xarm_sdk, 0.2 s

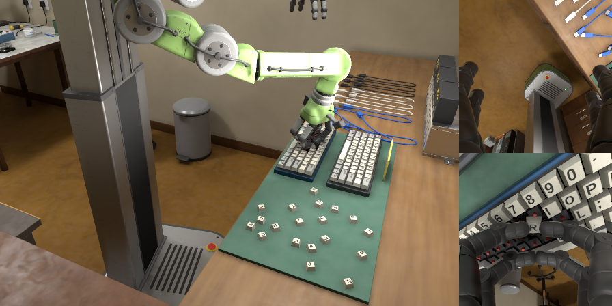R 465 34 837, -16 15 -98, -70 -72 0, 9, tips 18 -13 131, 18 12 131, -18 6 129, -18 -6 129. L 424 476 1116, 0 0 -100, 56 -83 0, 126, tips 18 74 147, 18 -74 147, -18 -74 147, -18 74 147. Base. Camera 429 -938 1378, -17 84 -52, 98 20 0
right.set_servo_cartesian([465.3, 34.0, 836.6, -179.9, 12.7, -44.1])
right.set_gripper_position(61)
right.move_thumb(18.4, -13.1, 131.3)
right.move_index(18.4, 11.9, 131.1)
right.move_middle(-18.4, 6.4, 129.5)
right.move_ring(-18.4, -6.4, 129.5)
left.set_servo_cartesian([424.3, 476.3, 1115.5, 179.9, -0.1, 34.4])
left.set_gripper_position(850)
left.move_thumb(18.4, 74.0, 146.6)
left.move_index(18.4, -74.1, 146.5)
left.move_middle(-18.4, -74.1, 146.5)
left.move_ring(-18.4, 74.1, 146.5)
base.move(0.0, 0.0, 0.0)

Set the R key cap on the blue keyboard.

right.set_servo_cartesian([465.5, 34.3, 841.5, -179.9, 12.7, -44.1])
right.set_gripper_position(0)
right.move_thumb(18.4, -8.9, 129.0)
right.move_index(18.4, 5.9, 127.7)
right.move_middle(-18.4, 4.0, 128.0)
right.move_ring(-18.4, -4.0, 128.0)
left.set_servo_cartesian([424.4, 476.2, 1115.6, 179.9, -0.1, 34.4])
base.move(-0.2, 0.0, 0.0)
